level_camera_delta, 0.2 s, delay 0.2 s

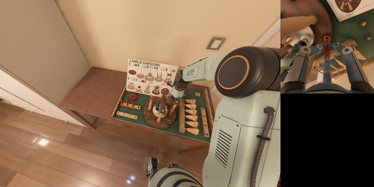R 259 623 397, 2 100 0, 99 -2 11, 9, tips 0 -13 146, 10 6 147, -11 6 147. Base. Camera 743, 0 81 59, 100 0 0

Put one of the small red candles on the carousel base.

R499505503500500500491t500507497i489493494m511494494 B500500500
